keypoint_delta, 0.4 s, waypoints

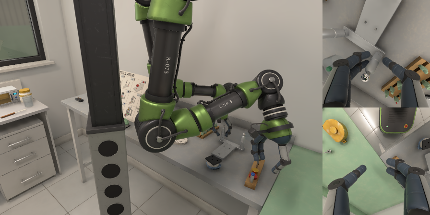R 325 417 519, 0 100 0, -32 0 95, 45, tips 0 -31 145, 12 30 147, -12 30 147. L 327 588 969, 25 96 -8, -91 26 31, 27, tips 0 22 145, 12 -21 147, -12 -22 147. Base. Camera 639, 0 41 91, 100 0 0

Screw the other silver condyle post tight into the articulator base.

R500500500498500504501500496t500500500i500500500m500500500 L507499468493501511484500604t500500500i500500500m500500499
